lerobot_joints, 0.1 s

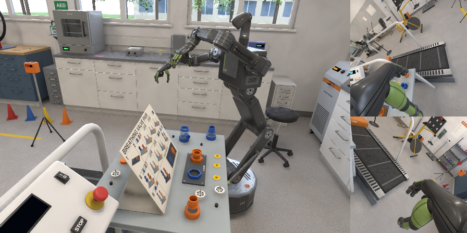R joints 22 68 -14 120 -128 79 -137, 454 -364 181, 1 3 -100, 99 -15 1, 64, tips 15 7 124, 24 86 126, 6 86 125, -10 41 66, -22 39 59. L joints 119 6 -88 100 82 -92 94, 419 -80 364, 0 0 -100, -100 0 0, 96, tips 15 12 123, 21 -106 124, 4 -106 125, -13 -107 122, -28 -104 102. Torso joints 461. Base. Camera 999 1279 692, -34 -84 -43, -93 36 3
{"right_j1.pos": 21.7, "right_j2.pos": 67.8, "right_j3.pos": -14.0, "right_j4.pos": 120.4, "right_j5.pos": -128.2, "right_j6.pos": 78.9, "right_j7.pos": -137.1, "right_grip.pos": 66, "right_thumb_x.pos": 14.9, "right_thumb_y.pos": 7.2, "right_thumb_z.pos": 124.3, "right_index_x.pos": 24.0, "right_index_y.pos": 85.9, "right_index_z.pos": 125.6, "right_middle_x.pos": 5.9, "right_middle_y.pos": 85.9, "right_middle_z.pos": 125.2, "right_ring_x.pos": -10.2, "right_ring_y.pos": 40.6, "right_ring_z.pos": 65.6, "right_little_x.pos": -21.7, "right_little_y.pos": 39.5, "right_little_z.pos": 59.1, "left_j1.pos": 118.8, "left_j2.pos": 5.9, "left_j3.pos": -88.3, "left_j4.pos": 99.8, "left_j5.pos": 82.1, "left_j6.pos": -92.2, "left_j7.pos": 93.7, "left_grip.pos": 100, "left_thumb_x.pos": 15.0, "left_thumb_y.pos": 12.0, "left_thumb_z.pos": 123.1, "left_index_x.pos": 21.1, "left_index_y.pos": -105.6, "left_index_z.pos": 124.2, "left_middle_x.pos": 4.0, "left_middle_y.pos": -106.2, "left_middle_z.pos": 125.3, "left_ring_x.pos": -12.6, "left_ring_y.pos": -106.9, "left_ring_z.pos": 121.5, "left_little_x.pos": -28.2, "left_little_y.pos": -104.4, "left_little_z.pos": 102.2, "t1.pos": 460.7, "forward.pos": 0.0, "left.pos": 0.0, "turn_left.pos": 0.0}

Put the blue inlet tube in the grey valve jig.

{"right_j1.pos": 21.7, "right_j2.pos": 67.8, "right_j3.pos": -14.0, "right_j4.pos": 120.5, "right_j5.pos": -128.3, "right_j6.pos": 79.0, "right_j7.pos": -137.1, "right_grip.pos": 66, "right_thumb_x.pos": 15.0, "right_thumb_y.pos": 7.2, "right_thumb_z.pos": 124.3, "right_index_x.pos": 23.9, "right_index_y.pos": 86.1, "right_index_z.pos": 125.6, "right_middle_x.pos": 5.9, "right_middle_y.pos": 86.1, "right_middle_z.pos": 125.3, "right_ring_x.pos": -10.3, "right_ring_y.pos": 40.6, "right_ring_z.pos": 65.2, "right_little_x.pos": -21.5, "right_little_y.pos": 39.5, "right_little_z.pos": 59.1, "left_j1.pos": 118.8, "left_j2.pos": 6.0, "left_j3.pos": -88.2, "left_j4.pos": 99.9, "left_j5.pos": 82.1, "left_j6.pos": -92.2, "left_j7.pos": 93.7, "left_grip.pos": 100, "left_thumb_x.pos": 15.0, "left_thumb_y.pos": 12.0, "left_thumb_z.pos": 123.1, "left_index_x.pos": 21.1, "left_index_y.pos": -105.6, "left_index_z.pos": 124.2, "left_middle_x.pos": 4.0, "left_middle_y.pos": -106.2, "left_middle_z.pos": 125.3, "left_ring_x.pos": -12.6, "left_ring_y.pos": -106.9, "left_ring_z.pos": 121.5, "left_little_x.pos": -28.2, "left_little_y.pos": -104.4, "left_little_z.pos": 102.2, "t1.pos": 460.7, "forward.pos": 54.7, "left.pos": -24.4, "turn_left.pos": 5.6}
